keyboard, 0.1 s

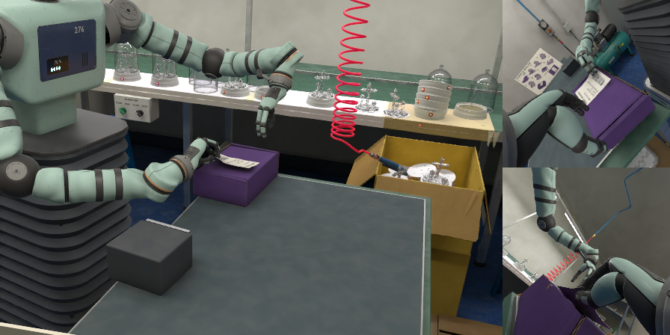R -75 494 1232, 55 47 69, 29 -88 37, 0, tips 12 32 104, 17 41 105, 3 42 105. L 58 458 1344, 0 100 2, 39 -2 92, 57, tips 13 -5 105, 18 -74 105, 3 -75 105. Base. Camera 1416, 2 39 92, 100 -4 0

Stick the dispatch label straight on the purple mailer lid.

-
